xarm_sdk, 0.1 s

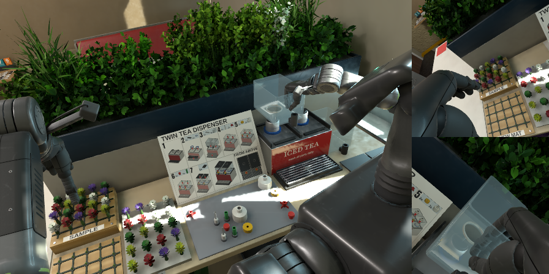R 533 -309 1128, 28 -1 -96, 96 -6 28, 0, tips 15 37 124, 20 50 125, 4 50 125, -12 47 122, -28 49 109. L 378 463 1313, 0 0 -100, -100 0 0, 96, tips 15 12 123, 21 -106 124, 4 -106 125, -13 -107 122, -28 -104 102. Base. Camera -143 393 1670, 74 -36 -56, -51 -85 -13
right.set_servo_cartesian([533.3, -309.3, 1128.3, 163.7, -0.3, 86.2])
right.set_gripper_position(0)
right.move_thumb(15.3, 36.8, 124.4)
right.move_index(20.1, 50.5, 125.3)
right.move_middle(4.3, 49.8, 125.0)
right.move_ring(-12.4, 47.4, 122.0)
right.move_little(-27.8, 49.2, 109.3)
left.set_servo_cartesian([378.0, 463.2, 1312.9, 179.9, 0.0, -90.0])
left.set_gripper_position(850)
left.move_thumb(15.0, 12.0, 123.1)
left.move_index(21.1, -105.6, 124.2)
left.move_middle(4.0, -106.2, 125.3)
left.move_ring(-12.6, -106.9, 121.5)
left.move_little(-28.1, -104.4, 102.2)
base.move(0.0, 0.0, 0.0)

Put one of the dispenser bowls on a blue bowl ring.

right.set_servo_cartesian([535.0, -298.4, 1111.2, 163.2, -0.2, 86.1])
right.set_gripper_position(4)
right.move_thumb(17.1, 57.8, 116.2)
right.move_index(19.8, 38.1, 120.2)
right.move_middle(4.4, 47.9, 124.1)
right.move_ring(-11.7, 44.2, 120.4)
right.move_little(-26.9, 48.5, 108.9)
left.set_servo_cartesian([377.9, 463.4, 1312.8, 180.0, -0.1, -90.0])
base.move(-0.1, 0.0, 0.0)
